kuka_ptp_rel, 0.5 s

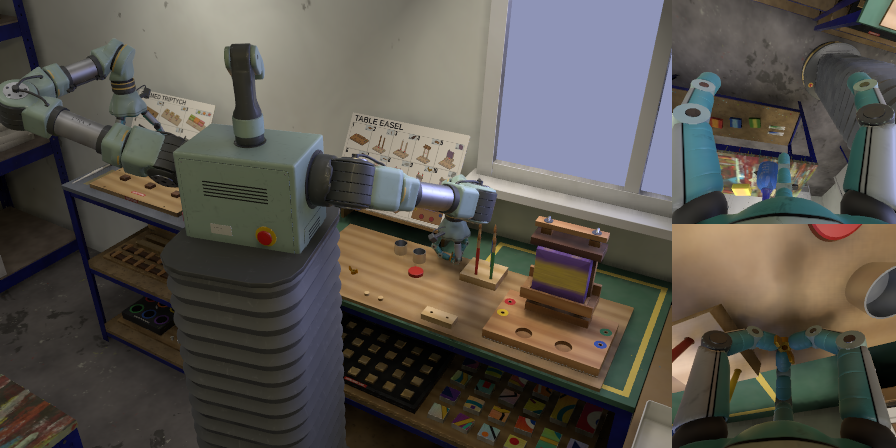R joints 59 44 -81 67 -130 83 154, 540 -368 30, 1 0 -100, 89 45 1, 10, tips 0 -14 132, 12 7 133, -10 5 132. L joints 37 114 -18 125 -102 118 -76, 243 460 441, 0 0 -100, 48 -88 0, 142, tips 0 82 147, 71 -41 147, -71 -41 147. Torso joints 463. Base. Camera -1136 -600 1131, 81 29 -50, 32 -95 -3

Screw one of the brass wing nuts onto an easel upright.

R: PTP_REL {A1 0.50, A2 0.42, A3 -0.05, A4 0.77, A5 -0.08, A6 0.68, A7 0.05}
R: GRIP(0.0)
R: SET_index({index_x -0.4, index_y -1.0, index_z -0.2})
